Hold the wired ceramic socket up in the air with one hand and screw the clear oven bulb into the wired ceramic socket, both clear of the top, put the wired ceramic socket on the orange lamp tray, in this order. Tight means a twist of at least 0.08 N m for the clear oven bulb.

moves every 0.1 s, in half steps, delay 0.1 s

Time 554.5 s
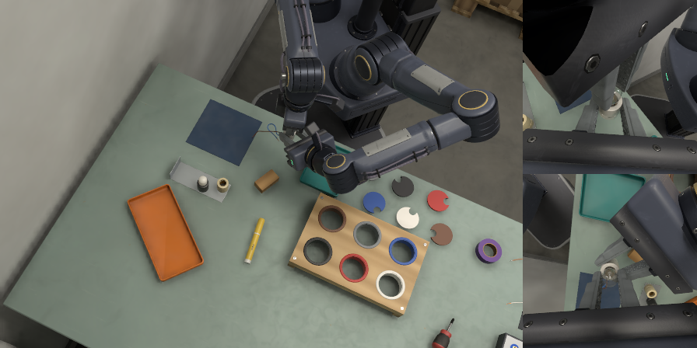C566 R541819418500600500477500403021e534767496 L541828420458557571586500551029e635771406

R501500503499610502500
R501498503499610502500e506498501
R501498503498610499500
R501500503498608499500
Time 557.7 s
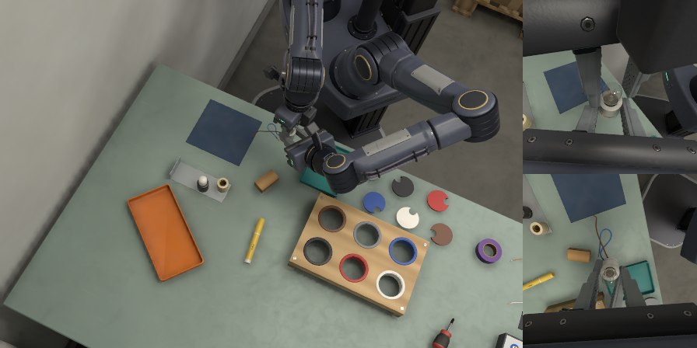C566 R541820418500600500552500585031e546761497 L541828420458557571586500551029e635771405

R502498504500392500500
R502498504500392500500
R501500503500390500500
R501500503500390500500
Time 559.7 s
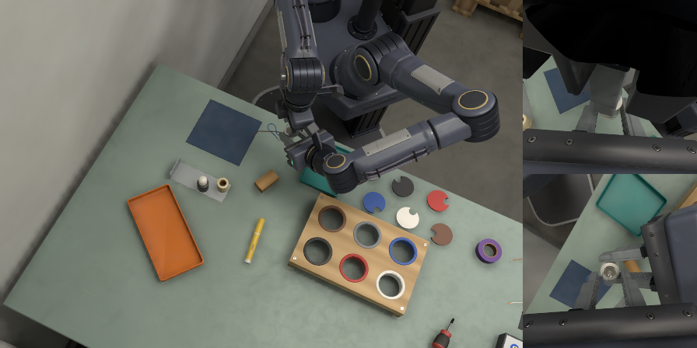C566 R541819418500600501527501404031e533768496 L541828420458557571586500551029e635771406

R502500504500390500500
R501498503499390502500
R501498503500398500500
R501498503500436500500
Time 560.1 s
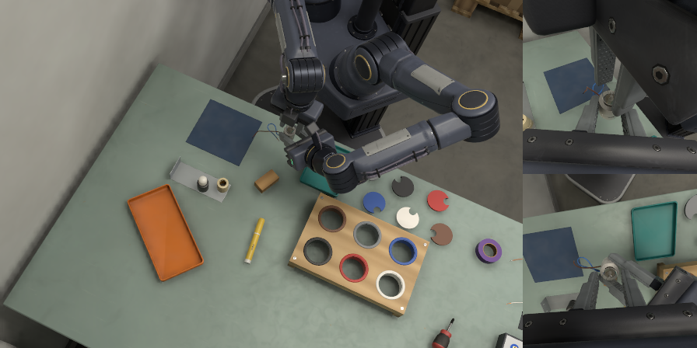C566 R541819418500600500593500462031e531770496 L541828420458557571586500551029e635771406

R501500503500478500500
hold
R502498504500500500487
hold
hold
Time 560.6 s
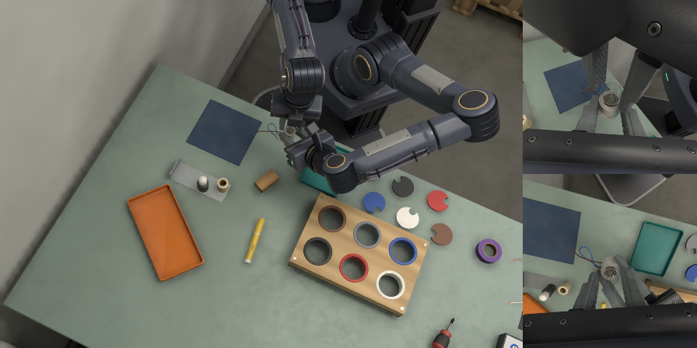C566 R541819418500600500600500490031e530770495 L541828420458557571586500551029e635771406

hold
hold
hold
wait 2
R501498503498546499500
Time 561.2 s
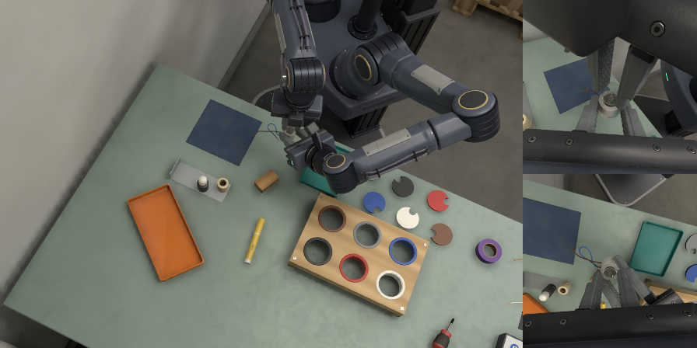C566 R541819418500600500600500490021e531770495 L541828420458557571586500551029e635771406

R501498503498592499500
R501498503500608500500
R501498503500610500500
R501498503499612502500e504498500
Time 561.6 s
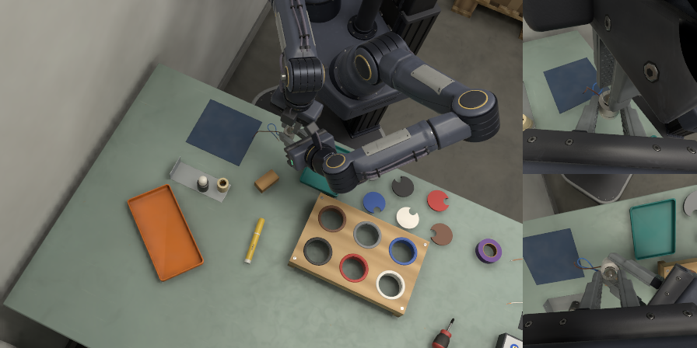C566 R541819418500600500586500450021e532769496 L541828420458557571586500551029e635770406

R501498503499612502500
R501500503498610499500
R501500503498610499500
R501498503500610500500
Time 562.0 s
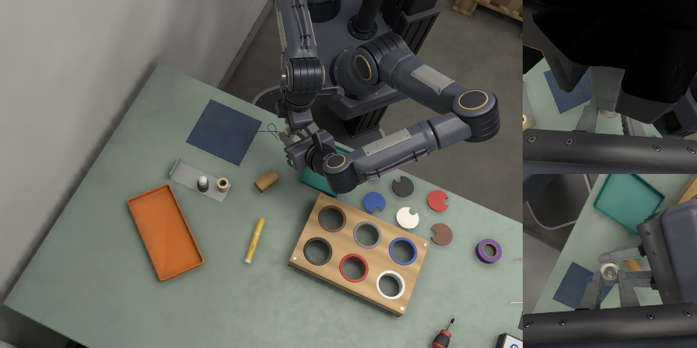C566 R541819418500600500521500402021e533768496 L541828420458557571586500551029e635771405

R501498503500612500500
R501498503499612502500
R501500503499610502500
R501498503500610500500
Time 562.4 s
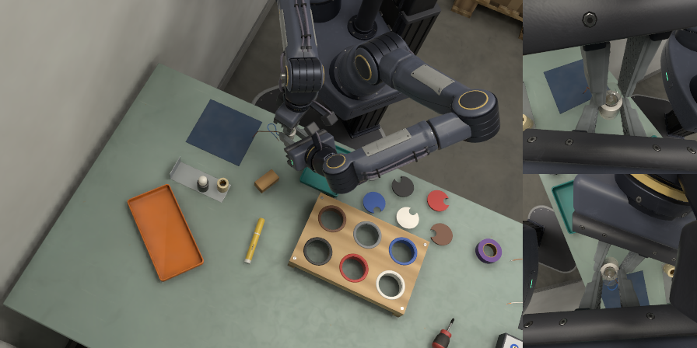C566 R541819418500600500443500418021e535766497 L541828420458557571586500551029e635771405

R501498503500610500500
R501498503499610502500
R501500503499608502500
R501500503500610500500
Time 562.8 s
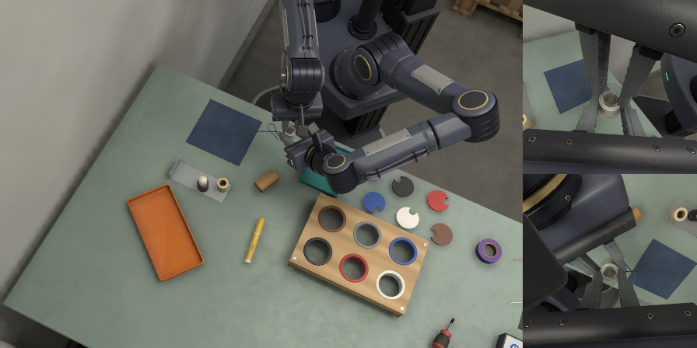C566 R541819418500600500401500486021e538764497 L541828420458557571586500551029e635771405

R501498503500610500500e507502500
R501498503499610502500
R501498503499608502500
R501500503499610502500
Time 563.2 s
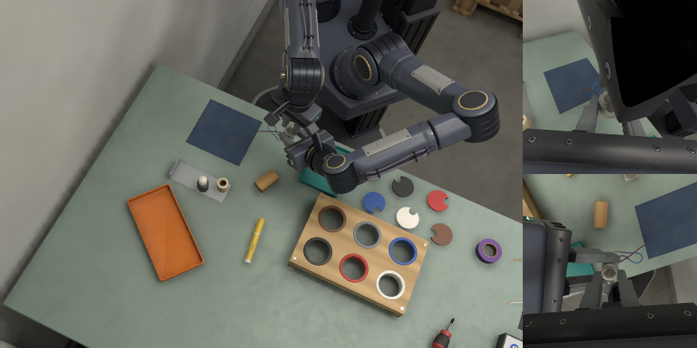C566 R541820418500600501423500564021e540763497 L541828420458557571586500551029e635771405

R501500503497612501500
R501498503500610500500
R501498503500608500500
R501500503499610502500
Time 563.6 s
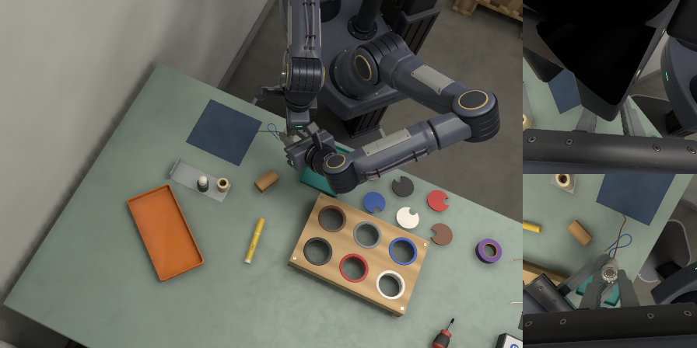C566 R541820418500600500494500600021e543762497 L541828420458557571586500551029e635771406

R500498504499610502500
R501498503498600499500
R501498503498590499500
R501498503499576502500
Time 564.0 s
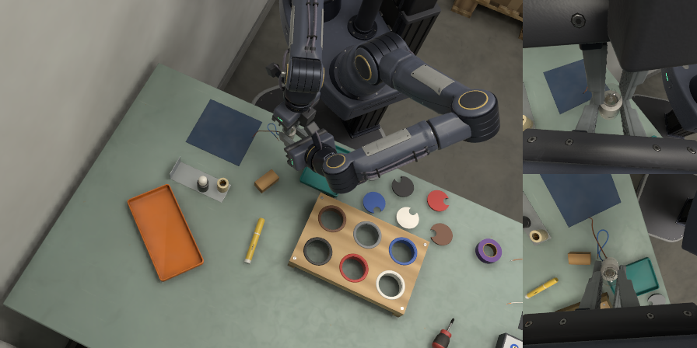C566 R541820418500600500574500567021e547761497 L541828420458557571586500551029e635771405

R501498503499568502500
R501500503500558500500
R501500503500544500500
R501498503500526500500
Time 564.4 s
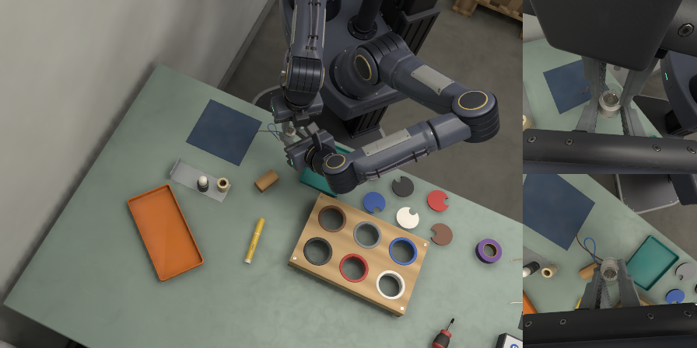C566 R541820418500600500596500527022e549761497 L541828420459557571586500551029e635771405

R501498503
hold
hold
R501498503499500502515
hold
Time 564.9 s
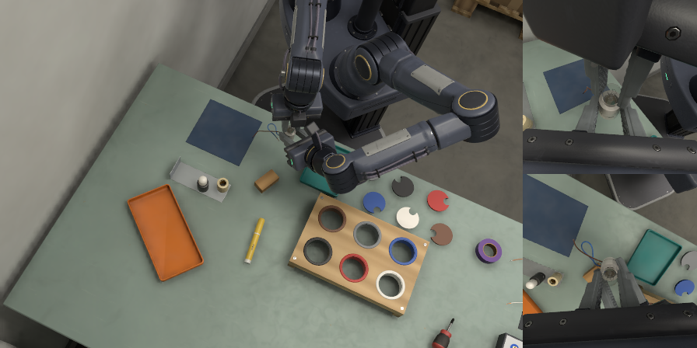C566 R541820418500600500599500511021e549761497 L541828420458557571586500551029e635771405

hold
hold
hold
hold
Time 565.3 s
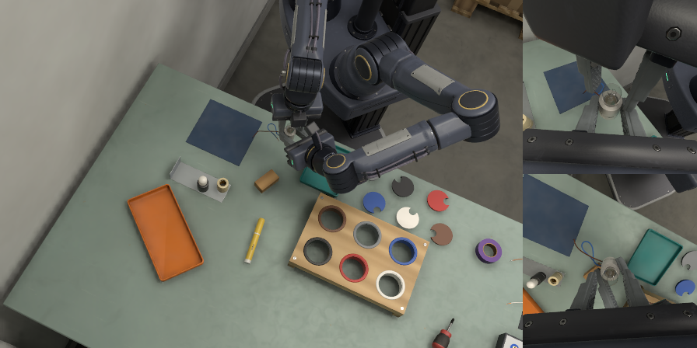C566 R541820418500600500599500511036e550761497 L541828420458557571586500551029e635771406

R501482503
R501452503
R497430517500496500500 L488498493500492500500
R490424541500488500500 L464496475500480500500
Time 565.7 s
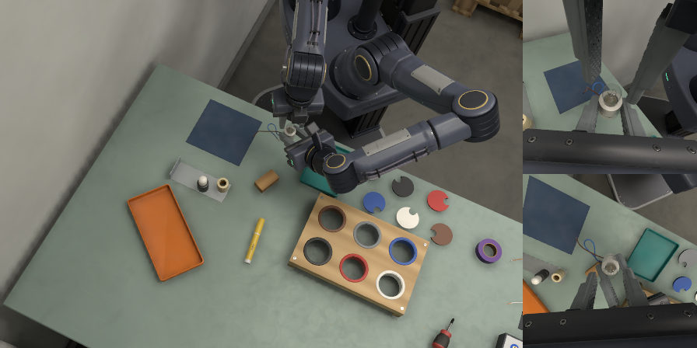C566 R541813418499600500599501512036e550761497 L540828420458557570586500552029e635771406

R481438565500478500500 L442494457500468500500
R472466581500472500500e472436576 L426496444499458502500
R468480592500468500500 L415496435497450501500
R469484598501466498500 L408494431498446499500
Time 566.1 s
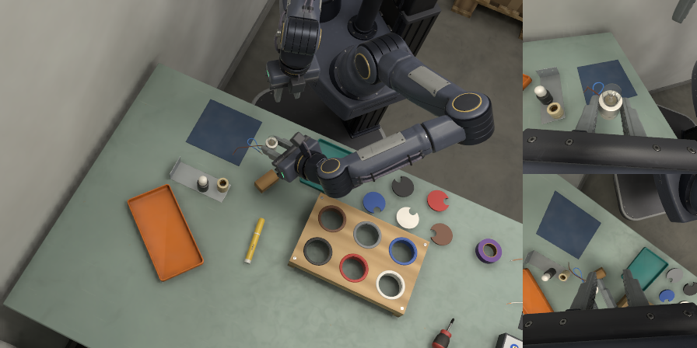C566 R536803432500600499596501528036e546750509 L527827409441557557570500572029e631771404

R470482600500464500500 L404494426500442500500
R468484599500466500500 L405494425499442502500
R472484590502468501500 L407496426497444501500
R473486579502472501500 L407502426497444501500
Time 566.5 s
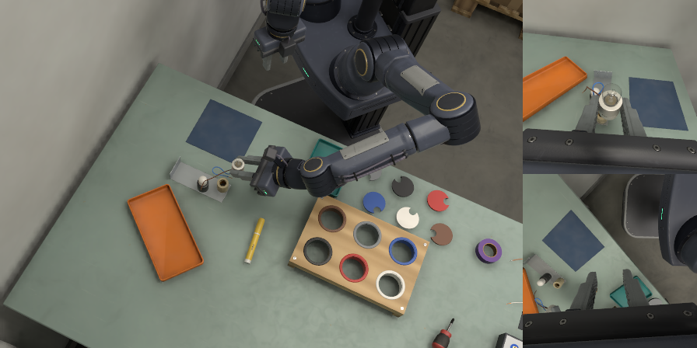C566 R529799453500600499585501552036e541738529 L506827393423557529535499594029e622768402

R480490562503478499500 L410508428499446502500
R487492543501486498500 L414514432500448500500
R493494524500492500500 L425518438498454499500
R497496512 L432518445498458499500
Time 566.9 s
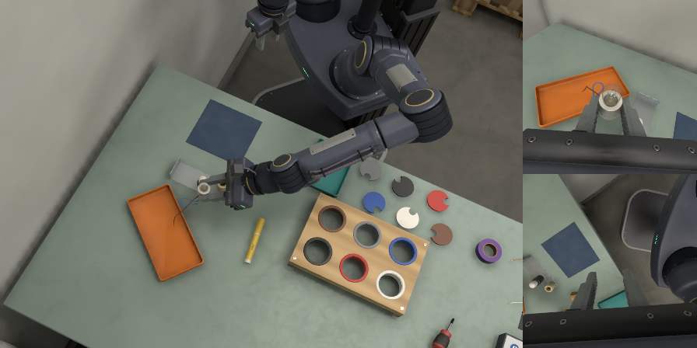C566 R525798465500600500577500564036e539735542 L487830377418557499498499600029e606765401

R500498507 L440526452498462499500
L443536455497464501500
L453550461497470501500
L468566475497478501500
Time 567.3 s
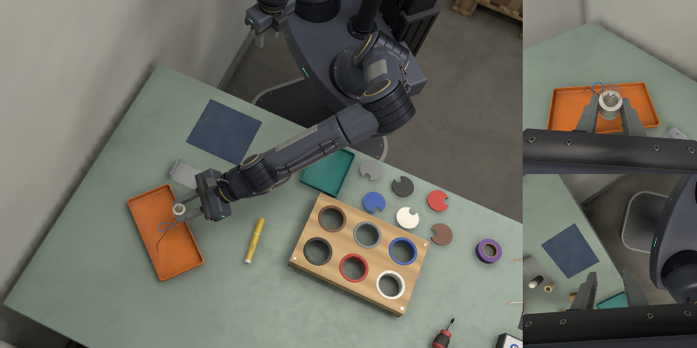C566 R525797466500600500576500565036e539735543 L475836368421558479474499596029e585763404

L483572486500486500500
L495564497
L500550500
L501540503
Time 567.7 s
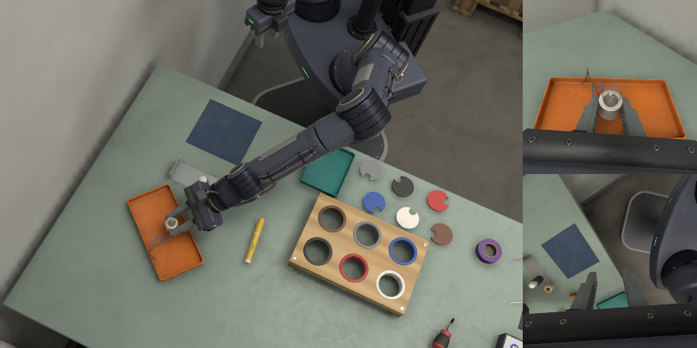C566 R525797465500600500576500565036e539735543 L470852364424558470463499593029e574769403

L501530503
L502522504
L502512501
hold
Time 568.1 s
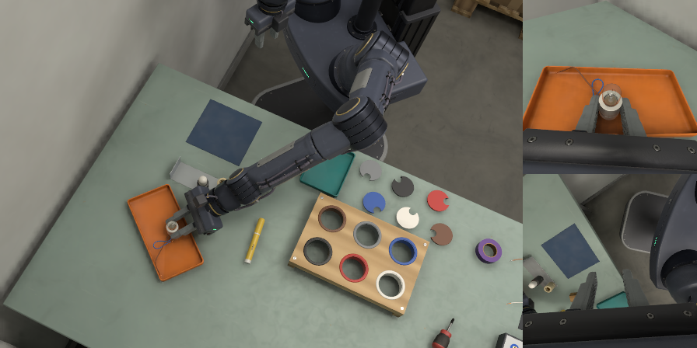C566 R525797465500600500576500565036e539735543 L470858364424558470463500593029e573774400

L501500503
hold
hold
L502500504500500500521
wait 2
